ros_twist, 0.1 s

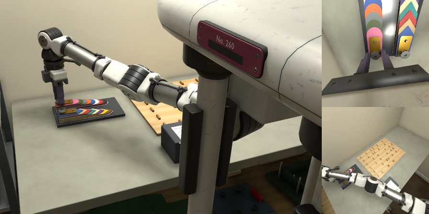R 870 314 57, 0 -1 -100, -99 -17 0, 33. Base. Camera -343 438 620, 82 -35 -45, -39 -92 1

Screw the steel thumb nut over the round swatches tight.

twist: {linear: {x: 0.000, y: 0.000, z: 0.000}, angular: {x: 0.00, y: 0.00, z: 0.00}}
gripper: {position: 0.035}
cmd_vel: {linear: {x: 0.000, y: 0.000}, angular: {z: 0.00}}
